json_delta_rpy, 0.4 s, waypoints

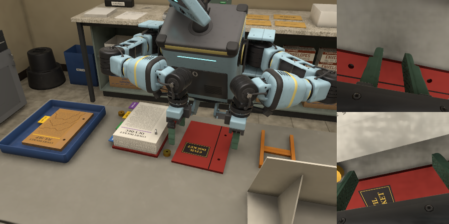R 499 24 35, 0 -1 -100, -100 -1 0, 110. L 487 233 33, 0 0 -100, 100 2 0, 29. Base. Camera 1272 280 632, -79 -30 -53, -35 94 -1

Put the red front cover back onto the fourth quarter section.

{"right": {"position": {"x": 0.0, "y": 10.1, "z": -18.8}}, "left": {"position": {"x": -0.5, "y": -7.1, "z": -17.6}}, "base": {"forward": 0.0, "left": 0.1, "turn_left": 0.0}}
